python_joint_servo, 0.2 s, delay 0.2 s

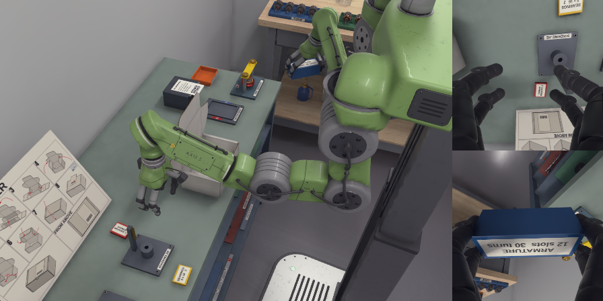R joints 52 -39 81 78 46 -127 -50, 331 -507 1030, 21 -24 -95, 72 69 -1, 113, tips 19 -65 147, 18 64 146, -18 64 147, -18 -64 147. L joints 12 -12 82 44 62 -150 -41, 501 288 1027, 0 0 -100, 1 100 0, 63, tips 19 40 147, 18 -39 147, -18 -39 147, -18 39 147. Torso joints 793. Base. Camera 56 866 1921, 28 -65 -70, -91 -42 2
right.servo_j([0.906, -0.673, 1.410, 1.359, 0.810, -2.213, -0.874])
right.gripper.move(0.113)
right.move_thumb(0.019, -0.065, 0.147)
right.move_index(0.018, 0.064, 0.146)
right.move_middle(-0.018, 0.064, 0.147)
right.move_ring(-0.018, -0.064, 0.147)
left.servo_j([0.213, -0.211, 1.427, 0.767, 1.075, -2.612, -0.718])
left.gripper.move(0.063)
left.move_thumb(0.019, 0.040, 0.147)
left.move_index(0.018, -0.039, 0.147)
left.move_middle(-0.018, -0.039, 0.147)
left.move_ring(-0.018, 0.039, 0.147)
torso.move(0.793)
base.move(0.000, 0.000, 0.000)

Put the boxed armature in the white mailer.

right.servo_j([0.583, -0.499, 1.477, 1.151, 0.817, -2.389, -0.523])
right.gripper.move(0.098)
right.move_thumb(0.019, -0.044, 0.150)
right.move_index(0.018, 0.021, 0.146)
right.move_middle(-0.018, 0.022, 0.147)
right.move_ring(-0.018, -0.023, 0.147)
left.servo_j([0.214, -0.212, 1.425, 0.769, 1.074, -2.611, -0.720])
left.gripper.move(0.064)
left.move_index(0.018, -0.040, 0.147)
left.move_middle(-0.018, -0.040, 0.147)
left.move_ring(-0.018, 0.040, 0.147)
